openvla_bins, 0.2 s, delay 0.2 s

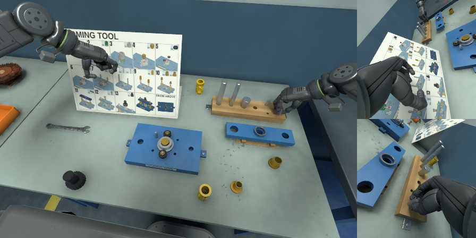R 386 -31 636, 0 60 80, -92 -32 24, 4, tips 13 30 105, 21 47 106, 5 46 105, -8 34 53, -18 33 47. L -240 -138 544, 0 60 80, -92 31 -23, 26, tips 13 -13 91, 13 -66 92, 6 -37 63, -9 -34 56, -18 -33 50. Base. Head 9 53. Camera 546, 0 -60 -80

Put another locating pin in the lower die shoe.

127 123 121 128 128 128 0 128 128 128 128 128 128 128 128 128 128 128 127 128 128 127 128 128 128 128 128 128 83 128 128 128 128 128 128 128 128 128 128 128 128 128 128 128 128 128 128 128 128
